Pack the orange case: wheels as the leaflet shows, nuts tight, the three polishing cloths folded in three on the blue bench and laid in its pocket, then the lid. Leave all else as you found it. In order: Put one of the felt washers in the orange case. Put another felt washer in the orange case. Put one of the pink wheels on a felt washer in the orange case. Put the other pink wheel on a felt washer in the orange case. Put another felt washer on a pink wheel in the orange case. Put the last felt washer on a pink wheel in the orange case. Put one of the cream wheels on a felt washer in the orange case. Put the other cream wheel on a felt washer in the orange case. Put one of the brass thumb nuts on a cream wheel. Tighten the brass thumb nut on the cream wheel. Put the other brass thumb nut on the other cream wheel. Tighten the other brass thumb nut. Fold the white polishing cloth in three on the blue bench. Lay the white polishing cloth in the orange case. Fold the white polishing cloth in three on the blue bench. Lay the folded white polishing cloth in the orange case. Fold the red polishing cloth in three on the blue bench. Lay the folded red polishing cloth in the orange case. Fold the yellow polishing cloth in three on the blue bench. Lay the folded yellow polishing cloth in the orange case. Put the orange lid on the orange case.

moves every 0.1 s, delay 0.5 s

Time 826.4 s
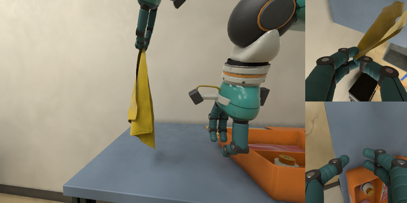C504 R537530315505593537512462592023t500479645i512519646m488519646e602466265 L488465339476576560485558420000t500503645i512497648m488499646e439410266 E508504

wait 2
R500500500500500501500t500498500i500502500m500502500
R499499500500500502500t500489500i500511500m500511500
R499498501500499503500t500488500i500513500m500512500 L500499500500501499500
R499498501500499504500t500490500i500510500
R499498501500499504500
R499498501499499505500 L500499500500500499500
R499497501499499506500 L500498500500501498500
R498497502500499506500 L500498500
R498497502500498507500 L499498500499501499500
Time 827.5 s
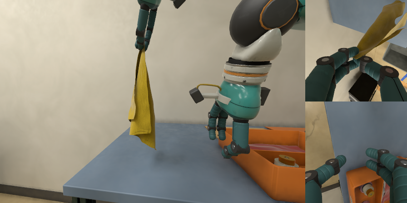C504 R536530315503593537513463592038t500472645i512527646m488527646e603466264 L488464339476576560484558420000t500503645i512497648m488499646e438410266 E508504

R498496502500498508500 L500498500499501499500
R498495502500498509500 L500498500500501498500
R498495502499498510500 L500497500500501498500
R497495503499498511500 L499497500499502498500
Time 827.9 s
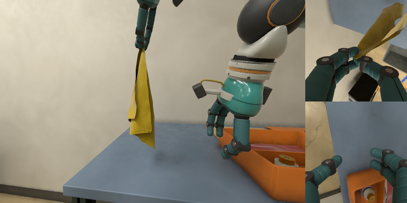C504 R536528316495593536514465592047t500467645i512532646m488532646e606467262 L488464339478577561485559420000t500503645i512497648m488499646e437409266 E508504

R497495503499498511500 L499497500499502498500
R497495503500498511500 L500498500500501498500
R497495503500498511500 L500498500500501498500
R497494502499498511500 L500497500500502498500
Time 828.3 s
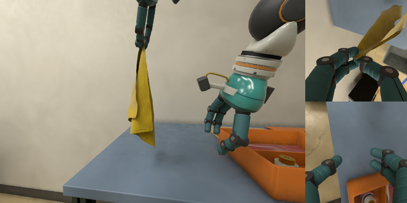C504 R534527317481592536516467593048t500467645i512532646m488532646e610469258 L488463339481577561485559420000t500503645i512497648m488499646e435409266 E508504

R497495502499498511500 L499497500499502498500
R497495503500498512500 L499497500499501498500
R497495503500497512500 L500497500500501498500
R497495503499497511500 L500497500500502498500
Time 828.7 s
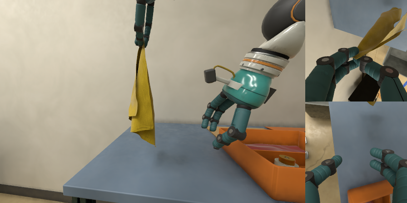C504 R532524318465587534519471594048t500467645i512532646m488532646e614471255 L488462339485578560485559420000t500503645i512497648m488499646e433409266 E508504

R496495502499498511500 L500497500500502498500
R496496502500498511500e504508495 L499498500499501498500
R496496503500498511500e503509496 L499497500499501498500
R496497503499498511500e502512497 L500497500500502498500
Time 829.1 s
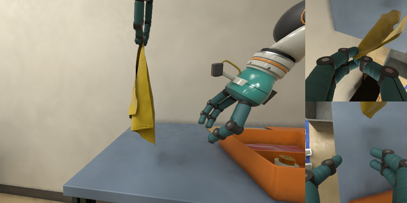C504 R531522319451581532520475595048t500467645i512532646m488532646e617474252 L488461339489579560485558420000t500503645i512497648m488499646e431410266 E508504

R494497503499497512500 L500497500500502498500
R494498503499497512500 L499497500499501498500
R494498503500498511500 L499497500499501498500
R494498502500498511500 L500497500500502498500
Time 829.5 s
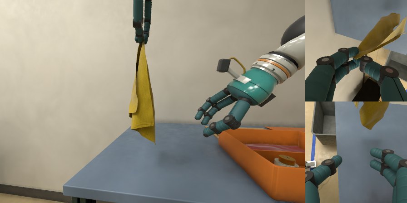C504 R529519320436571529521479596048t500467645i512532646m488532646e619479249 L488459339493580560485558420000t500503645i512497648m488499646e428410266 E508504

R493498502499498511500 L500498500500502497500
R493498503499498511500 L499498500
R494498503500498512500 L499497500499501498500
R494498503500497512500 L500497500499502498500
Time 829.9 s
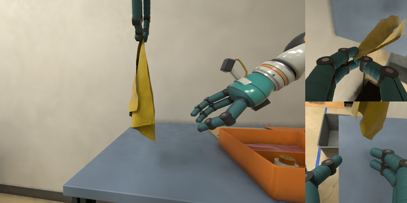C504 R526518321425560526521484597048t500467645i512532646m488532646e619484249 L488458339496580559485558420000t500503645i512497648m488499646e426410266 E508504

R494498503499497511500 L500497500500502498500e495499497
R493498503499498511500 L500497500500501498500
R493499502500498511500 L499497500500501498500
R494499502500498511500 L500498500500502498500
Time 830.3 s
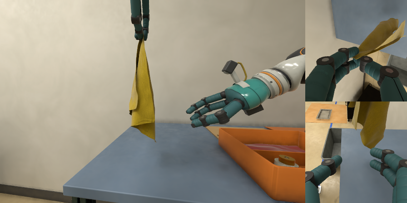C504 R523516323415547523520488597048t500467645i512532646m488532646e618492249 L488457339500581559485559420000t500503645i512497648m488499646e424410266 E508504

R494498503499498510500 L500498500499502498500
R494498503499498509500 L500498500499501498500
R495499502499499509500 L499498501500501498500
R496499501500499508500 L499498500
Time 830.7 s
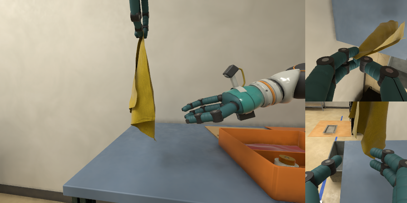C504 R520515324407530520518493598048t500467645i512532646m488532646e614504249 L488456339505581559485559420000t500503645i512497648m488499646e422410265 E508504

R496499502500499507500 L500498500500501499500
R496499502500499506500
R496500501500499505500 L500499500499501499500
R497499501500499505500e495504502
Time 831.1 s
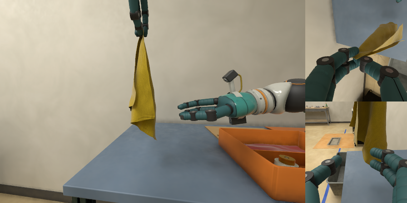C504 R517514325403518517516496599048t500467645i512532646m488532646e610510250 L488455339508581558485558420000t500504645i512497648m488499646e420411265 E508504

R498499501500499504500 L499499500500500499500
R498499501500499503500
Re494509500
R499500500499500501500 L500499500
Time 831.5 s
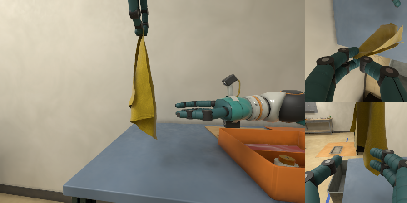C504 R515513326401506515515499599048t500467645i512532646m488532646e606517251 L488454339510581558484559420000t500504645i512497648m488499646e419411265 E508504

L500499500
R500499500
hold
hold
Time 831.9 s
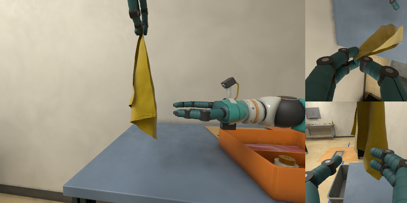C504 R520511321401500513513499599048t500467645i512532646m488532646e610518246 L494452334512581557485558420000t500504645i512497648m488499646e425410260 E508504

hold
hold
hold
R497500501t500504500i500496500m500496500
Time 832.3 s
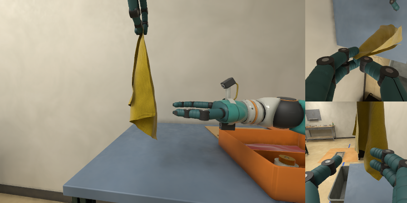C504 R514512326401500514514500599048t500467645i512532646m488532646e603520251 L488453339512581557485558420000t500504645i512497648m488499646e419411265 E508504

R493500502t500505500i500495500
R487500502500499500500m500496500
R483499503t500502500i500499500m500499500
R481499503500499500500t500506498i500495499m500495499
R480499503t500502500i500499500m500499500
R480499503501499500500t500507498i500494499m500495499
R481499503t500500501i500499500m500500501 L500500500500501499500
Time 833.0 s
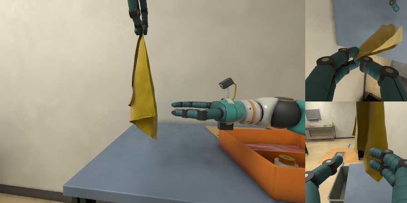C504 R513512326401500514514500599043t500469645i512529646m488529646e603520252 L488453339512581557485558420000t500504645i512497648m488499646e419411265 E508504

R481499504500499500500t500498501i500501501e490496510
R482499504 L500500500500500500500
R486499502
R491500501i500501500
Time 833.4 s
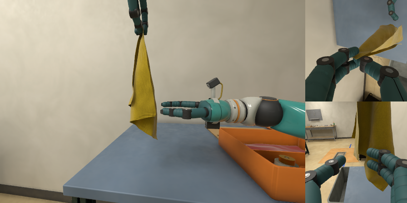C504 R505512328401500512512500599034t500474644i512525646m488526646e598520255 L488454339512581557485558420000t500504645i512497648m488499646e419411265 E508504

R496499501
hold
hold
hold
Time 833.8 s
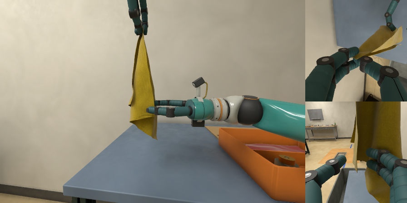C504 R495512329401500510510500599035t500474645i512525647m488526647e592519260 L488454339512581557485558420000t500504645i512497648m488499646e418412265 E508504

hold
hold
hold
hold
